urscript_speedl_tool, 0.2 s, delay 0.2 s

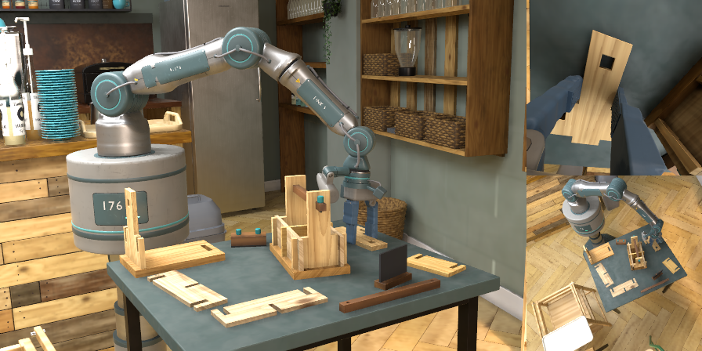R 211 468 1508, -9 99 -5, -87 -10 -49, 49. Base. Camera 481, -1 19 98, 100 3 0

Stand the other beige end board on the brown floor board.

speedl(in_tool([-0.023, 0.055, -0.157, -0.12, -0.05, 0.18]), a=5)
rq_move(148)
set_base([0.000, 0.000, 0.00])
